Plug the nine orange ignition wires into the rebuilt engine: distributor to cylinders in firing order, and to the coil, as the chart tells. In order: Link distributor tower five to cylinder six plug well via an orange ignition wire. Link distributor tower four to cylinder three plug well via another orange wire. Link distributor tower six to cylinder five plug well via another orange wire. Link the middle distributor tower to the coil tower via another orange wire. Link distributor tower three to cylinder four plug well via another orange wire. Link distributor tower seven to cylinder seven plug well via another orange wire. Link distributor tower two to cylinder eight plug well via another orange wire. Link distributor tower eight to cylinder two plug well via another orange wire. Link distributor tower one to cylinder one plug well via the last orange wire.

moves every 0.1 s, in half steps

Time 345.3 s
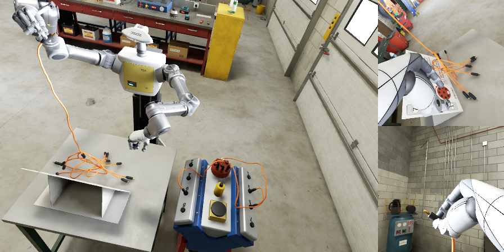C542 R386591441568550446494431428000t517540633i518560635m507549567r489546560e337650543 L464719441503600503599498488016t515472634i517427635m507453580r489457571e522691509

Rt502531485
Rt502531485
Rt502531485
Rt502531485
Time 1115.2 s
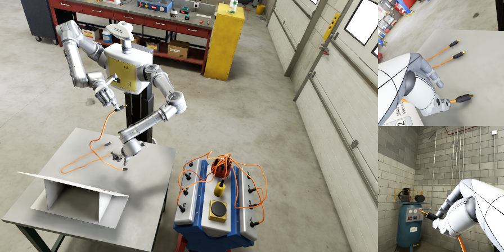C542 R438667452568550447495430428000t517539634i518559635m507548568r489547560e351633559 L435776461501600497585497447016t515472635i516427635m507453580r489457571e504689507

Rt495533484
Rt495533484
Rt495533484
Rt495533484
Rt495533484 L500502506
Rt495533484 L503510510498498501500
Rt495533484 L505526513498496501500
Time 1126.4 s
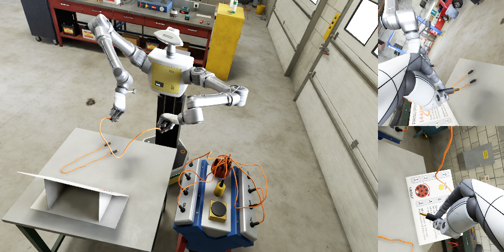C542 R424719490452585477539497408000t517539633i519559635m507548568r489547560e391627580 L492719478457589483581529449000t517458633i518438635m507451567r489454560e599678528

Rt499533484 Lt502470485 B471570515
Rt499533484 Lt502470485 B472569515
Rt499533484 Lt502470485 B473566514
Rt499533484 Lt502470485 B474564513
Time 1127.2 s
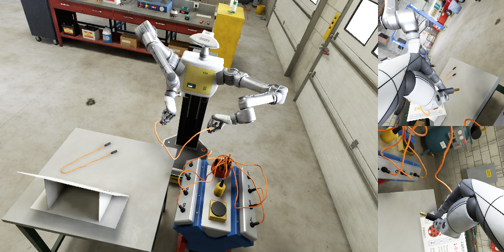C542 R492719495454585473546497411000t517539633i519559635m507548568r489547560e453627582 L562719489458588479585529455000t517458633i518438635m507451567r489454560e663678546

Rt500533484 Lt503470485 B482543510
Rt500533484 Lt503470485 B485538508
Rt500533485 Lt503470485 B487532506
Rt500533485 Lt502470486 B490525505
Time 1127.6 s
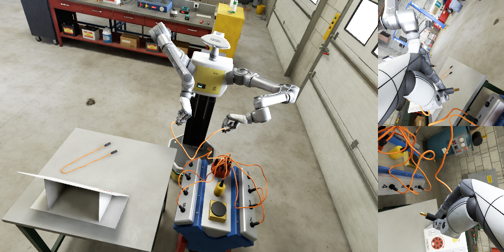C542 R513719498454584472548497412000t517539633i519559635m507548568r489547560e471627584 L583719493459588478586529457000t517458633i518438635m507451567r489454560e683678553

Rt500533484 Lt502470486 B492518504
Rt500533484 Lt502470486 B496512503
Rt500533484 Lt502470486
Rt500533484 Lt503470485
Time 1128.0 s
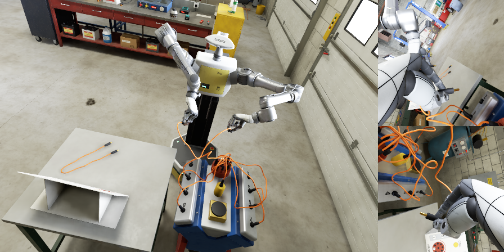C542 R520719499455584472549497413000t517539633i519559635m507548568r489547560e478627584 L590719494459588478586529458000t517458633i518438635m507451567r489454560e689678555

Rt500533484 Lt503470485
Rt500533485 Lt503470485
Rt500533485 Lt503470486
Rt500533484 Lt503470486
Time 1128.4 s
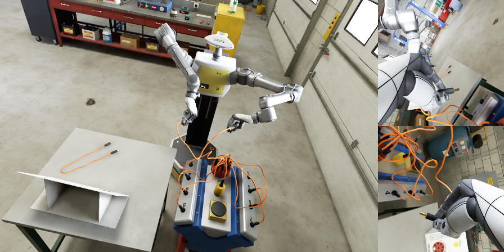C542 R520719498455585472549497413000t517539633i519559635m507548568r489547560e478627584 L589719494459589478586529458000t517458633i518438635m507451567r489454560e689678555

Rt500533484 Lt503470486
Rt500533484 Lt503470486
Rt500533484 Lt503470486
Rt500533484 Lt503470485
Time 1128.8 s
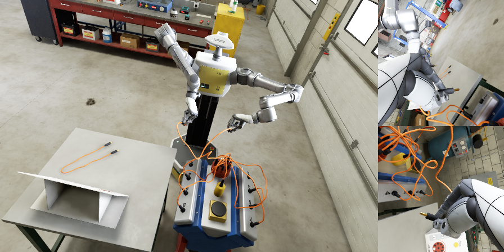C542 R520719498455585472549497413000t517539633i519559635m507548568r489547560e478627584 L589719494459589478586529458000t517458633i518438635m507451567r489454560e689678555

Rt500533484 Lt503470485
R501502502501502502500t500533484 L499504504498500501500t503470486
R502512501499506504500t500533485 L499514502494500502500t503470486
R506530498499512511500t500533485 L497532503486500502500t503470486
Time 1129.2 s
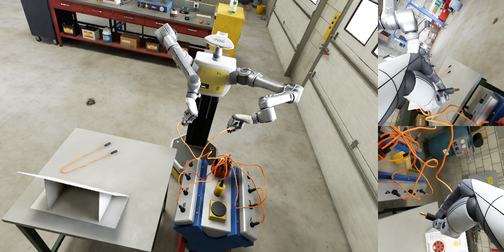C542 R520720498453584473547498412000t517539633i519559635m507548568r489547560e479627583 L589720494459588476586529458000t517458633i518438635m507451567r489454560e690678555

R509548494498518517500t501533484 L496550501480500503500t503470486
R513560493497522521500t501533484 L496566501474500505500t503470486e514530505
R514566492492522525500t501533484 L496574501470500504500t503470486e514528507
R513568493486520526500t501533484e594550432 L497578503468500504500t503470486e514534505
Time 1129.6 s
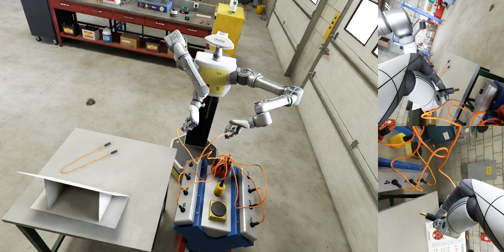C542 R521731497439576478534501406000t517539633i519559635m507548568r489547560e496631572 L588733493457582462585523453000t517458633i518438635m507451567r489454560e693683557

R511570495479516524500t501533484e575568431 L495578505470500504500t503470486e511540503
R509568496474510521500t501533484e570572436 L493578504470500504500t503470486e509542502
R508570498470504518500t501533484 L490578503468500504500t503470486e506544500
R508568498466498513500t501533484 L493578504470500504500t503470486e504546499
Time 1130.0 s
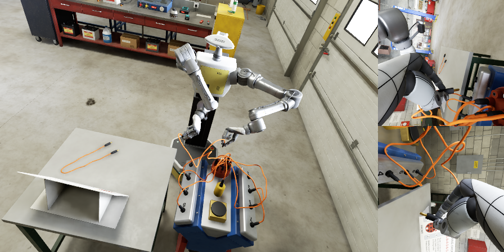C542 R523746495426562473527490404000t517539633i519559635m507548568r489547560e511644560 L587749492456571445585514449000t517458633i518438635m507451567r489454560e695691558

R510568497467492507500t501533484 L495576503472500503500t503470486e498546494
R508568498468488502500t501533484 L495568503476500504500t503470486e497540495
R506570498468484498500t501533484 L495558503484500502500t503470486e497538495
R504568499469480493500t501533484 L495542503492500500500t503470486e497536497
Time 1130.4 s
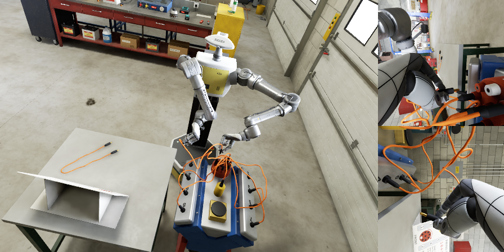C542 R525760493428552454534469411000t517539633i519559635m507548568r489547560e521660552 L587764492454561435585507447000t517458633i518438635m507451567r489454560e695699557

R504566499473476491500t501533484 L497524503t503470486e497524497
R504568501476476488500t501533484 L499514504498500501500t503470486
R504564501478476487500t501533484 Lt503470486
R506556498482480488500t501533484e483580482 Lt503470485
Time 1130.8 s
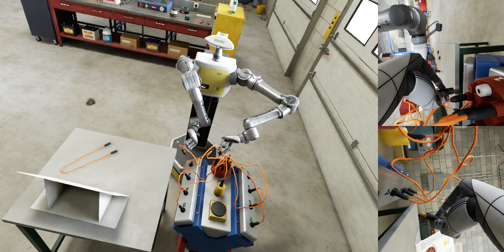C542 R527772492440549437543453423000t517539633i519559635m507548568r489547560e522677548 L587768492454559434585507447000t517459634i518438635m507451567r489454560e695702557

R510550499489486490500t501533484e499568488 Lt503469485
R510538499494492493500t501533484e513544495 Lt503469485
R510524499t501533484e516530498 Lt503468485
R506510500t501533484e510516499 Lt503468485
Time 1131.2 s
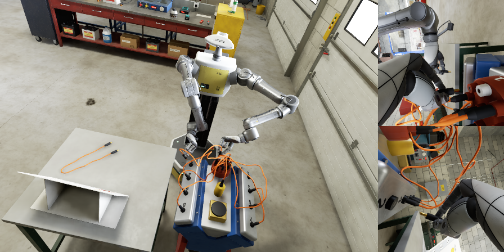C542 R530782491449548429546445430000t517539633i519559635m507548568r489547560e523687546 L587768492454559434585507447000t517460634i518437635m507451567r489454560e695701557

Rt501533484e502508499 Lt503468485
Rt502533484 Lt504467485
R499498502t502533484 Lt504467484
Rt502533484 Lt504466484
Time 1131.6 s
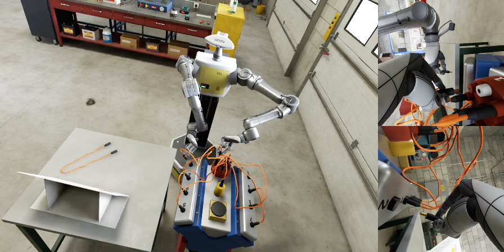C542 R530782491449548429546445430000t517539633i519559635m507548568r489547560e524687546 L587767492454559434585507447001t517461634i518437635m507451567r489454560e695701557

Rt502533484 Lt504466484i506533482
Rt502533484 Lt504466484
Rt502533484 Lt504466484
Rt502533484 Lt504466484
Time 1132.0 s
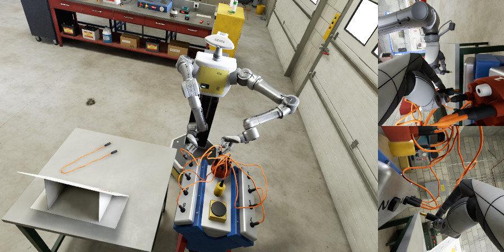C542 R530782491449548429546446430000t517539633i519559635m507548568r489547560e524687546 L587768492454559434585507447002t517462634i518437635m507451567r489454560e695701557

Rt502533484 L497498503t504466484
R502504501t502533484i506467481 L497504503t504466484
R507510502t502533484 L497510503499500498500t504466484
R511518503t502533484 L494518502t504466484
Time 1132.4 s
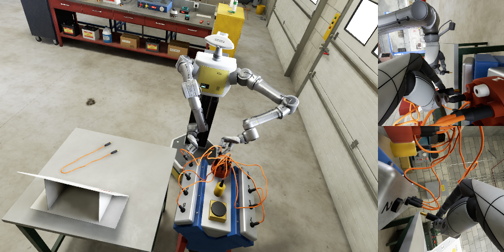C542 R532784491449548429546446430000t517539633i518559635m507548568r489547560e524689546 L587769491454560434585506447002t517462634i518437635m507451567r489454560e694702557

R513522503t502533484 L494522502499500498500t504466484
R515526500499500498500t502533484 L495522503t504466484
R517526502t502533484 L497516503499498498500t504466484
R515522502t502533484 L497512503t504466484
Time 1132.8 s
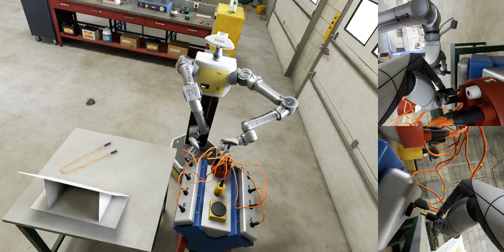C542 R535790490449548429546445430000t517538634i518559635m507548568r489547560e527694546 L586774491455560434585505448002t517462634i518437635m507451567r489454560e693704556

R511516501t502533484 L497508503t504466484
R509512502t502534484 L497508505t504466484
R507510502t502534484 L497504505t504466484
R504508501t502534484 Lt504466484
